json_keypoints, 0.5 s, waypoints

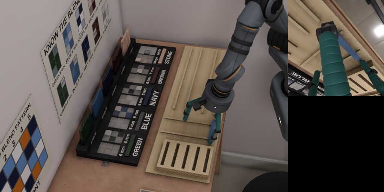R 402 26 34, 24 -9 -97, -92 29 -26, 128. Base. Camera 562 1156 1309, 3 -71 -70, -100 2 -6
{"arm": {"points": [372.8, 36.4, 149.7, 470.0, 4.5, 52.8, 333.8, 47.4, 14.7]}, "base": [0.0, 0.0, 0.000]}

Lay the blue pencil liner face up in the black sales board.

{"arm": {"points": [373.2, 36.5, 149.6, 463.9, 6.8, 50.8, 340.7, 45.8, 16.5]}, "base": [0.0, 0.2, 0.000]}
